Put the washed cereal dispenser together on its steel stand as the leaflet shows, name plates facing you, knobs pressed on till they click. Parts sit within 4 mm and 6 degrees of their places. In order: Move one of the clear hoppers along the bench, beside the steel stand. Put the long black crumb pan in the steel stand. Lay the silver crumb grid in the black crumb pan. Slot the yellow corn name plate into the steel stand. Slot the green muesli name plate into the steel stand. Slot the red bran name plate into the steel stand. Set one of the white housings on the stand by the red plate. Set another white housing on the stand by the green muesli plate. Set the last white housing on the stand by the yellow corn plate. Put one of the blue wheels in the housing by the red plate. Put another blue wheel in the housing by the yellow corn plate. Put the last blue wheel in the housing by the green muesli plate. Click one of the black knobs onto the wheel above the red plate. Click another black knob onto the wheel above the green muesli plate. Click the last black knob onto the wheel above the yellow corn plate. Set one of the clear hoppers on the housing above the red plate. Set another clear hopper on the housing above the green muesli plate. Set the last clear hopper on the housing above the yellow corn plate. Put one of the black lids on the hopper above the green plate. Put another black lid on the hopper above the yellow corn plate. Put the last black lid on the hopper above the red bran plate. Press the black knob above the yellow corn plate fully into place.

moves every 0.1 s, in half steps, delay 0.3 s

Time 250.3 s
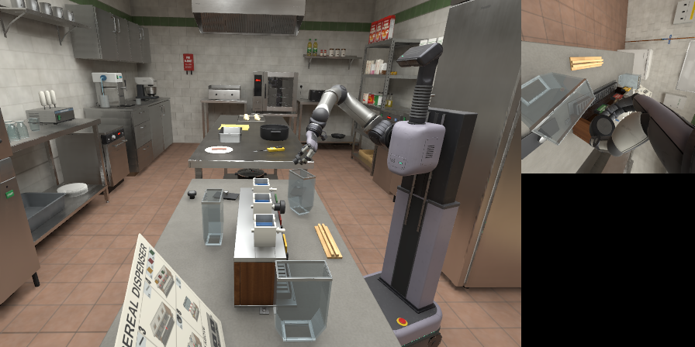C519 R538584526435576501518516403033t512515604i519559605m504561605r492536547e591526615

R478532357495504542500
R479550371497504541500
R482572399496506540500
R489582430497506534500
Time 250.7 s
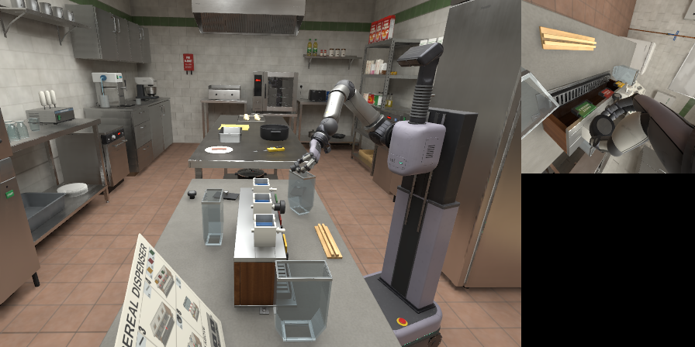C519 R533585504420560502511518402033t512515604i519559605m504561605r492536547e591520589

R490568459496504525500
R486544480498502517500
R473520493
R461508497
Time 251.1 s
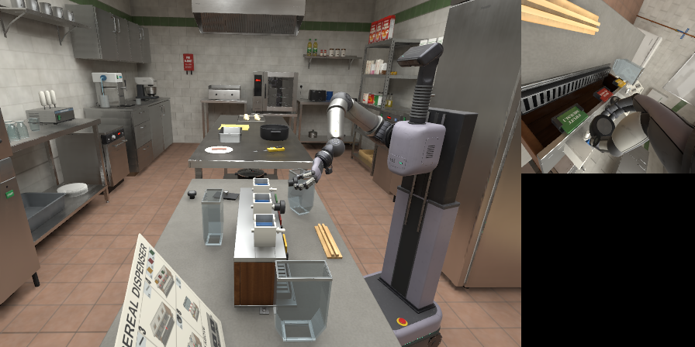C519 R530596488410544503505518402033t512515604i519559605m504561605r492536547e585532573

R462502499
R472500500498500501500
hold
R496498500
